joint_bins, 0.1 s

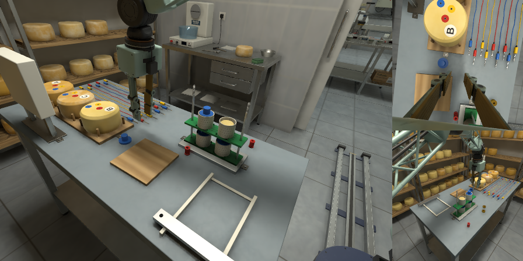R joints -16 62 54 -2 59 16, 1060 276 119, 9 0 -100, 0 -100 0, 44. Torso joints 164. Base. Camera 529 717 496, 45 -70 -56, -82 -57 6

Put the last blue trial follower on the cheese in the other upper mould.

125 134 118 127 131 132 64 128 128 128 128
